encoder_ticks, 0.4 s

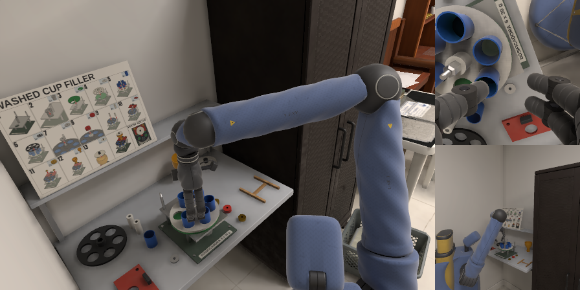R joints 154 9 -96 106 -62 61 20, 430 196 193, -1 8 -100, -100 -4 1, 44, tips 0 -34 177, 15 32 178, -15 33 178. Torso joints 229. Base. Camera -241 216 838, 83 -15 -54, -24 -97 -10
3800,2146,951,3251,1345,2737,2281,44,0,-34,177,15,32,178,-15,33,178,229,0,0,2048

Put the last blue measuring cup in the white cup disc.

3806,2150,958,3254,1340,2748,2282,44,0,-34,177,15,32,178,-15,33,178,229,0,0,2048
